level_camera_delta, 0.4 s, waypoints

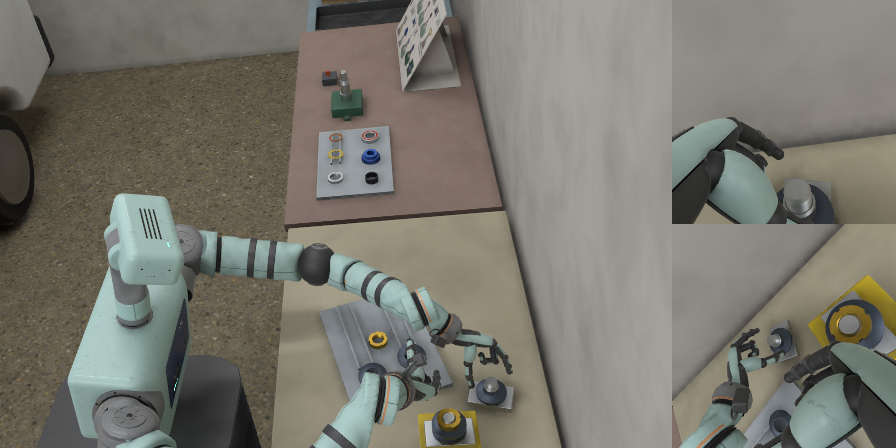R 26 1144 895, 13 16 98, 49 84 -20, 51, tips 12 -4 104, 13 82 105, 6 37 62. L 160 1311 972, 20 81 -55, -95 2 -31, 48, tips 13 2 105, 12 -81 105, 5 -37 54. Base. Camera 1383, -8 66 75, 99 12 0

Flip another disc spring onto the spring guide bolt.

R500500500500500500499t500500500i500500500m500500499 L500478500500500500502t500501500i500500500m500501508 B500500500
